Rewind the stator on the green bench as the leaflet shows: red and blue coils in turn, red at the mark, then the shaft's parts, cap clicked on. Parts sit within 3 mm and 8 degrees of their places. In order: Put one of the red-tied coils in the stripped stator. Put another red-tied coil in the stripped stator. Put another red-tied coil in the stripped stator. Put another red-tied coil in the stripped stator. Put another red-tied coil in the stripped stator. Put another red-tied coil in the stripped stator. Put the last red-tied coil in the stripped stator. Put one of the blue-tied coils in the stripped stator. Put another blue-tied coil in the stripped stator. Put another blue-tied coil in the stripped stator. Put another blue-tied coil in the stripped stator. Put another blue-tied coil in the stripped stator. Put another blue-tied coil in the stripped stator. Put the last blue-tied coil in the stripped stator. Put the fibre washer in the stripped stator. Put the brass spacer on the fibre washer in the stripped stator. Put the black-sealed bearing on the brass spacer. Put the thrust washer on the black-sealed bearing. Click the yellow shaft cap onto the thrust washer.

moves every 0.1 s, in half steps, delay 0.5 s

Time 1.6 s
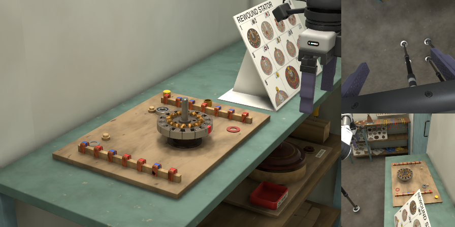C523 R563590482500600500550500587110e604551560

hold
B504500500
B513499499
B527497498
B541495497
B553494496
B561493496
B566493495
B567493495
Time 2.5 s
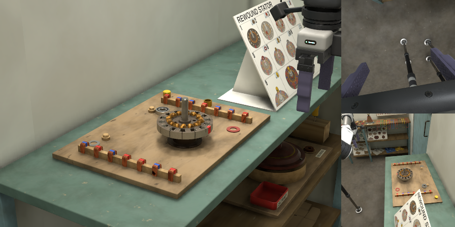C523 R560590484500600500550500587110e600550563

B565493495
B560493496
B552494497
B542496497
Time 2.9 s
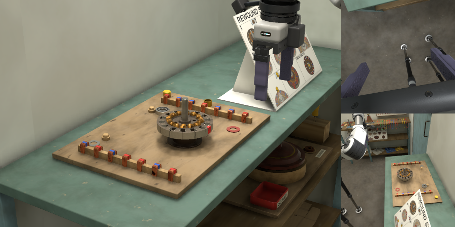C523 R541590500500600500551500586110e583551578

B529497498
B515498499
hold
hold
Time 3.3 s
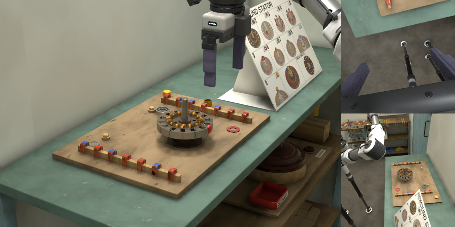C523 R522590517500600500552500586110e564551595

hold
hold
hold
hold
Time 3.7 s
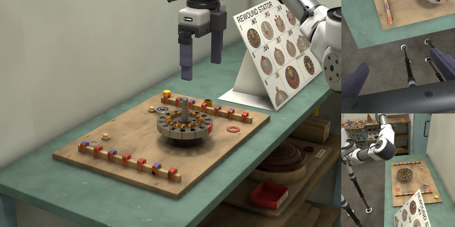C523 R515590523500600500552500585110e558551600

R498512501500506500460
R494526501500514500460
R489540502500528500460
R486548504500542500460
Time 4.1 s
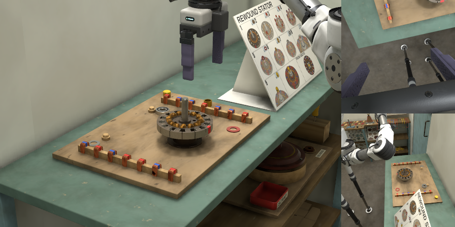C523 R516590522500600500552500585110e559551600

R482558504500554500460e492520505
R478566507500560500460e485530507
R477574505500564500462
R476578508501564502500e489524505
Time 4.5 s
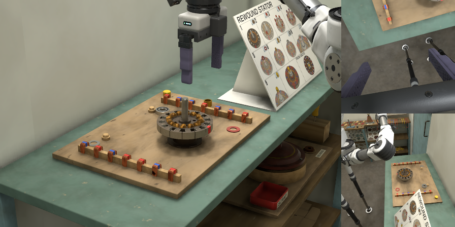C523 R515595522500600500560500580088e559551600

R477580505501564502500e481540507
R477582505498564501500e482538504
R477580505498564501500e486522500
R478576507501564502500e487512499
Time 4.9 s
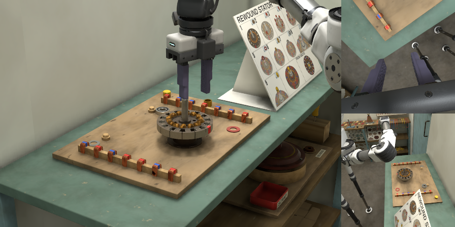C523 R511608524501600500587499550031e557554601

R477574505501564502500
R475570506501564502500
R478564507500558500500
R483554506500550500500
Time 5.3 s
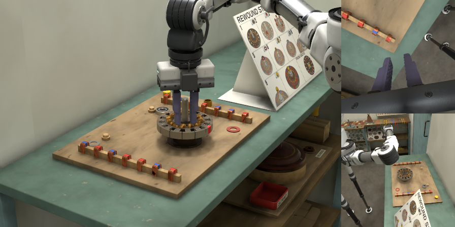C523 R506624525501600500600499507022e554560602

R488544503499536503500
R491532501501524502500
R498518501
R500506500500504500500
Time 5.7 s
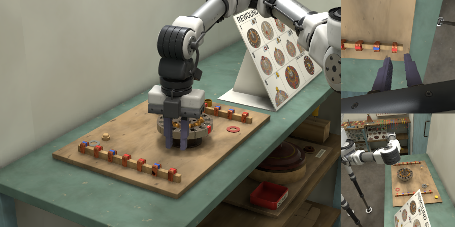C523 R502638526501600500593500464022e550563601

hold
R500500500
hold
R502506499
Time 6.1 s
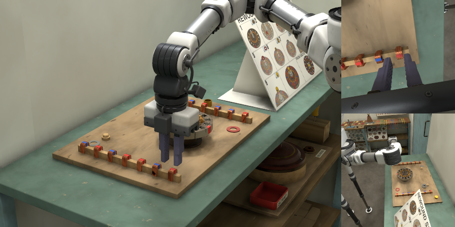C523 R500645526500600501585500447022e548566600

R503516498500498500500
R505522497
R503520498
R502512499
R500504500
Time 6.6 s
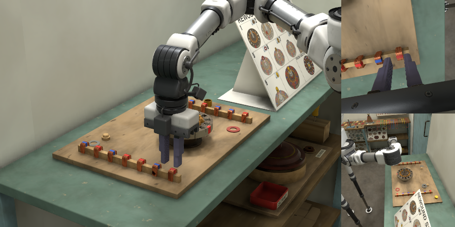C523 R500646526500600500585500447022e548566600

hold
R498500501500500500478
hold
R500500500
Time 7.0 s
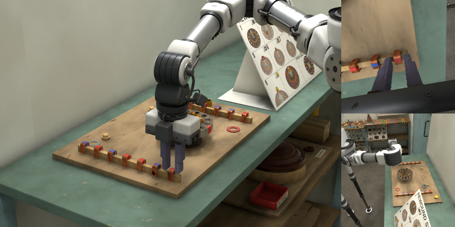C523 R501650526500600500585500448022e547568600

hold
hold
hold
hold
hold
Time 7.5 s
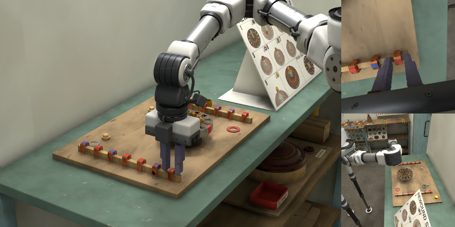C523 R501650526500600500585500448022e547568600

R500480500
R501462502
R506452510
R512454523
R520456547
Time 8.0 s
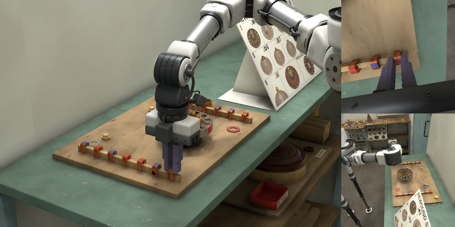C523 R501650526500600500585500448011e547568600

R531460568
R541466588
R547472601
R548476607
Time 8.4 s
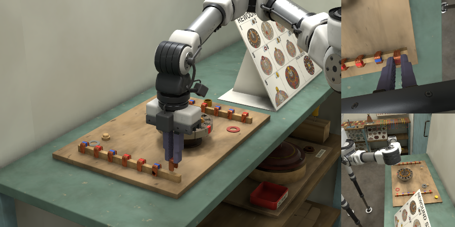C523 R502641528500600500585500448011e551563601

R547482605
R543488596
R538494583
R527500558
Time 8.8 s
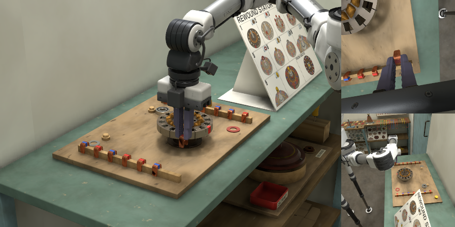C523 R509634544500600500585500448011e572561608

R517506539
R509508518
hold
R500500500
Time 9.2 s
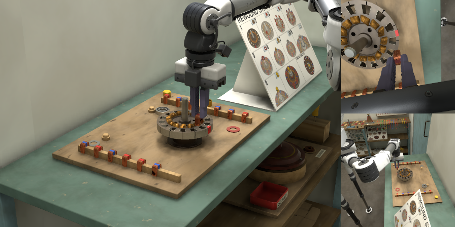C523 R518631563500600500585500448011e594562611

hold
hold
R499512498500502500500
R496524498
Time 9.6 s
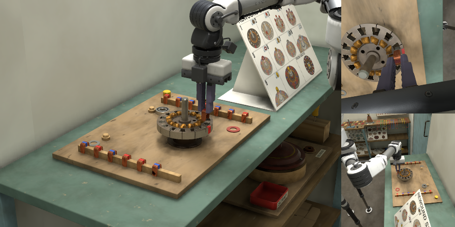C523 R520632568500600500585500448011e599563611

R498530497
R499528498
R500522500
R500518500
R500510500
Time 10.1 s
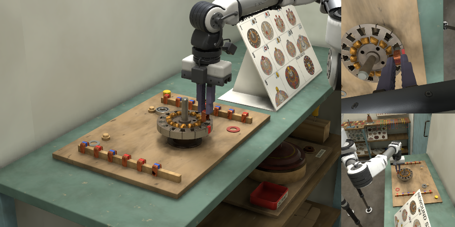C523 R520634568500600500585500447011e598564612

hold
R500500500
hold
hold
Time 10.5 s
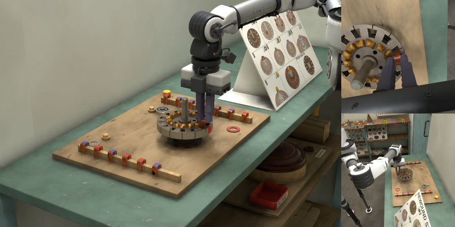C523 R520639568500600500585500447011e598566612

R500500500500500500511
hold
hold
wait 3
R508476509
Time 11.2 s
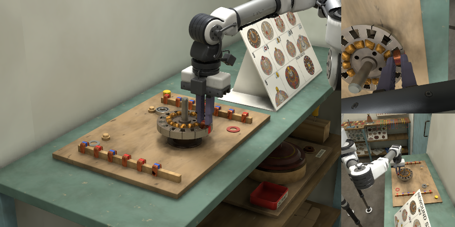C523 R520640568500600500585500447017e597566612

R517454520
R533456541
R547480560
R562504577
R570518586
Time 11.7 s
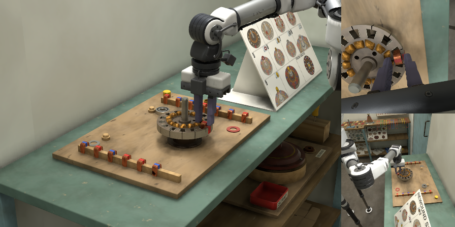C523 R520638568500600500585500447022e598565612

R574530591
R572536592
R565542582
R558542570e561532476
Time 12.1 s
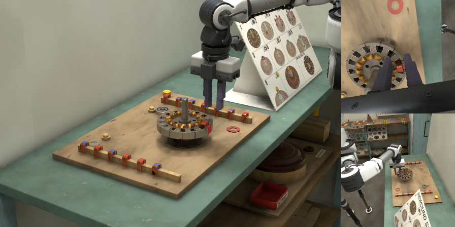C523 R529633579500600500585500447022e614564610

R542538552
R527532532
R511520514
hold
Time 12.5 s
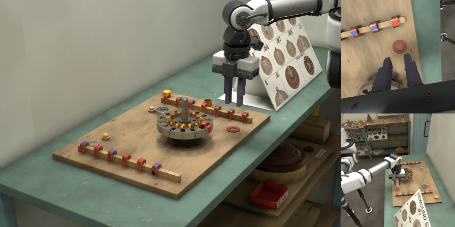C523 R543640597499600500585500447022e633570604

hold
hold
R499506498
R498514497
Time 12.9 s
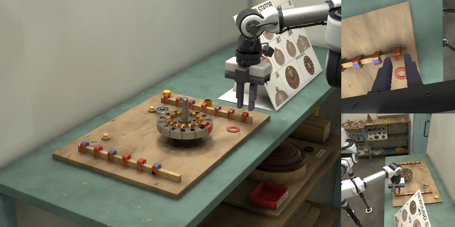C523 R549646604500600500585500447022e639575601

R498518497499498498500
R499514498
hold
R500502500
hold
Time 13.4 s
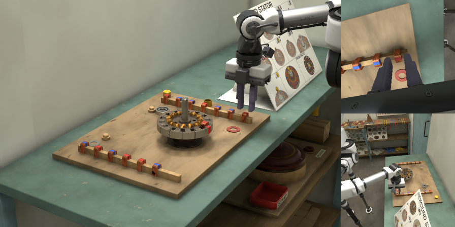C523 R549647604500600500585500447022e639575602

R500500500500500500478
hold
hold
hold
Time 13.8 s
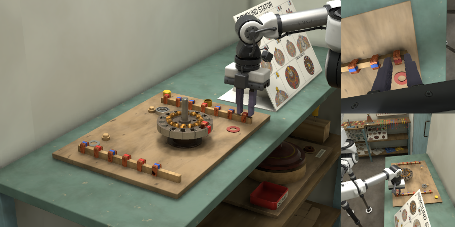C523 R549649604500600500585500448022e638576602

hold
hold
hold
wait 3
R500482500
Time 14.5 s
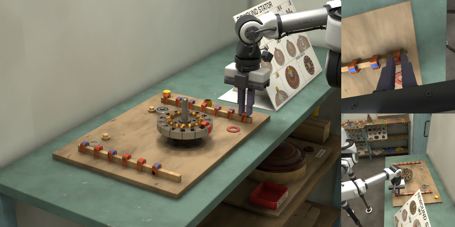C523 R549649604500600500585500448011e638576602

R499464498
R494452494501494502500
R485454488500486500500
R470458474500472500500
R455462462500458500500
R442468449500446500500
R434472444500440500500
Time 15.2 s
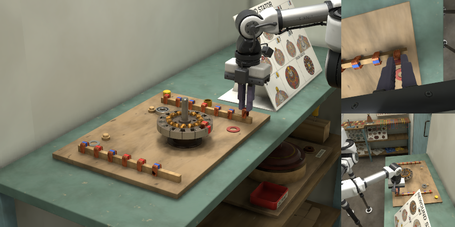C523 R548644603500600500586500449011e638573602

R431478442500438500500
R432482444500438500500
R438488447499442498500
R447494453498450501500
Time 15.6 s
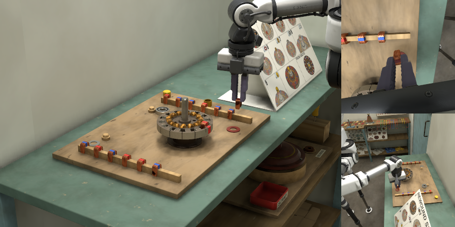C523 R541636597500600500596500473011e631570605

R461502468498464501500
R476508480500478500500
R489508490500490500500
hold
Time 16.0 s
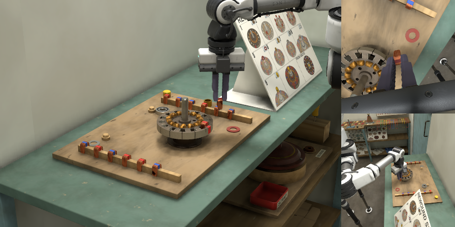C523 R527632585500600500599499516011e614569611

hold
R500498500
hold
R500504500
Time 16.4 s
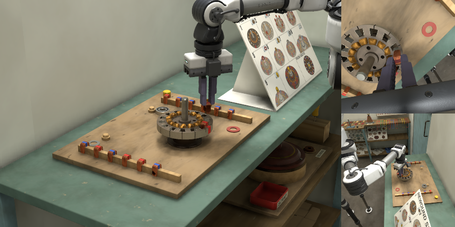C523 R521633580500600500594500534011e606570612

R499514498
R499522498
R500526500
R500524500
R500520500
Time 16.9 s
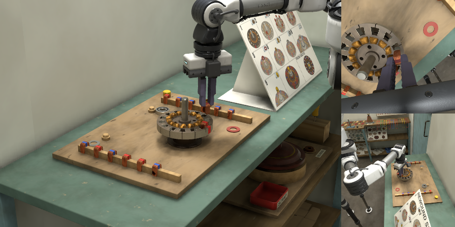C523 R521633580500600500594500534011e606570612

R500514500
hold
hold
hold
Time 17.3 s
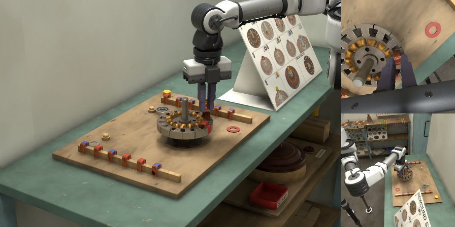C523 R521638580500600500594500534011e606572613

R500500500500500500511
hold
hold
hold
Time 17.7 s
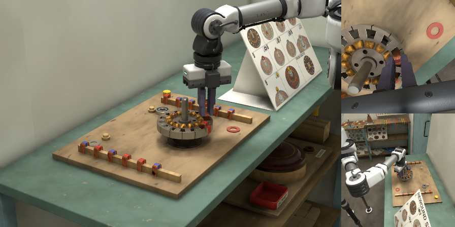C523 R521640580500600500594500534011e606573613

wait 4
R499476510500506500500
R500456523500514500500
R503458546500528500500
R503480564500542500500
R503502583500554500500
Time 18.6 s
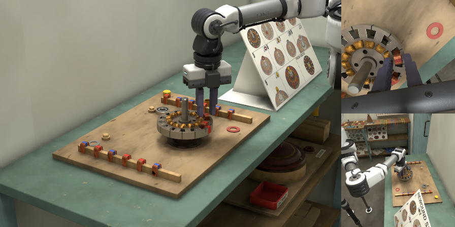C523 R521640580500600500594500534022e606573613

R502518593500560500500
R503530599500564500500
R502536600500564500500
R501540592500558500500
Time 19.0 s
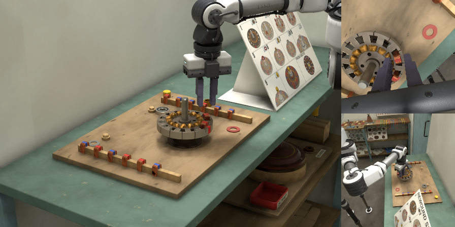C523 R522633586500600500598500521022e609569612

R502542579502550499500
R502538556503536501500
R501530535503522501500
R501518516501510502500
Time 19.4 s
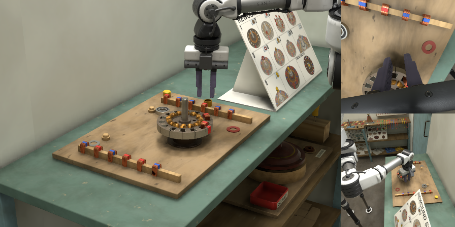C523 R522637605500600500598500479022e612571612

hold
R500500500500500500500
hold
hold
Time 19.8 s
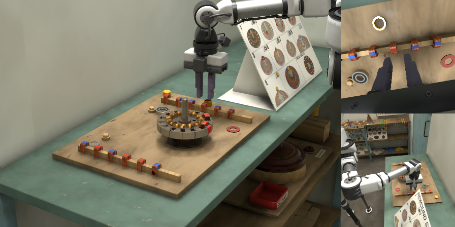C523 R522645619500600500586500449022e612575612

hold
R500508500
R500518500500498500500
R500520500
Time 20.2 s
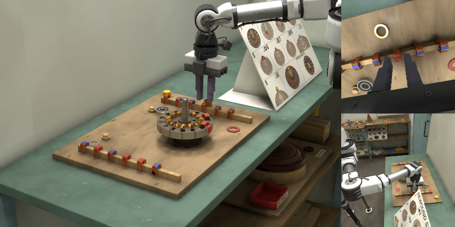C523 R522646621500600500585500447022e612575612

R500514500
hold
R500504500
hold
R500500500500500500478
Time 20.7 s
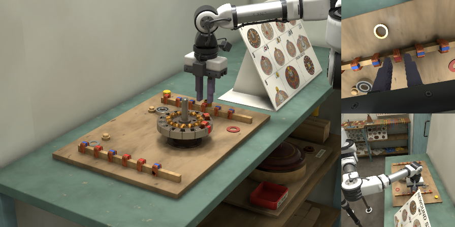C523 R522648621500600500585500448022e612577613

hold
hold
hold
hold
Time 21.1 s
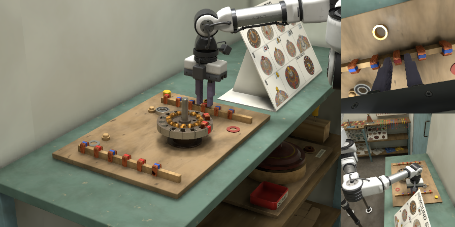C523 R522650621500600500585500448022e612577613

hold
hold
hold
R500482500
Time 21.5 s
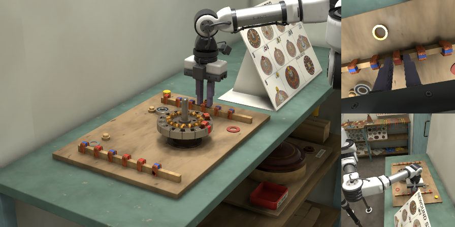C523 R522650621500600500585500448011e612577613

R500462500500502500500
R500452496500506500500e501482497
R497454488500514500500
R492460476500528500500
R489464467500542500500
R485468457500552500500
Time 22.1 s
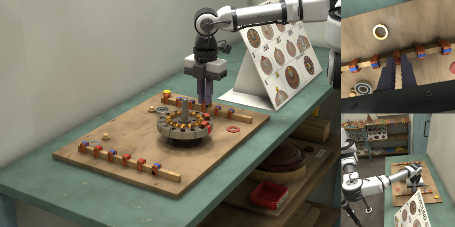C523 R522646621500600500585500448011e612575612

R485474450500558500500
R483478447500562500500
R483482447500564500500
R483486447500566500500
